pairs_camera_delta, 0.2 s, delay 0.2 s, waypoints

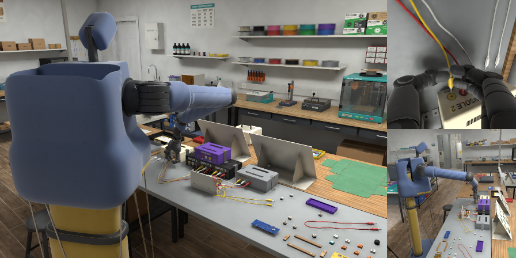R -160 229 2174, -24 82 53, -63 -54 55, 2, tips 0 -15 158, 15 6 160, -15 14 160. Base. Camera 890, -1 -95 -30

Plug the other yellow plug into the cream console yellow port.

position x=+4 y=-3 z=+5 rotation rx=-0.7 ry=-0.3 rz=+0.9 grip=-2 thumb thumb_x=+0 thumb_y=+2 thumb_z=-1 index index_x=+0 index_y=-1 index_z=-1 middle middle_x=+0 middle_y=-3 middle_z=-2 | base forward=+0 left=+0 turn_left=+0.0
